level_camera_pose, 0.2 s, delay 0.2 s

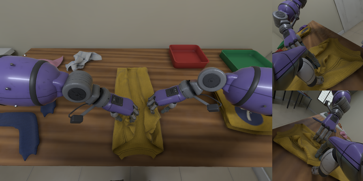R 94 407 210, -14 99 0, -99 -14 0, 27, tips 15 26 124, 21 68 126, 4 68 125, -13 68 122. L -42 410 175, 5 100 0, -100 5 0, 28, tips 15 -26 124, 21 -69 125, 4 -69 126, -13 -69 121. Base. Head 0 52. Camera 435, 0 78 62, 100 0 0
R524602303486599500401486500027t500500500i500500500m500500500r500500500 L489603294505600500400505500028t500500500i500500500m500500500r500500500 B500500500 E500500

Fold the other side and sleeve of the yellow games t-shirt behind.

R523602302486599500401486500017t500506500i500494499m500495500r500494500 L489603294505600500400505500000t504462484i499523492m500513495r500506500
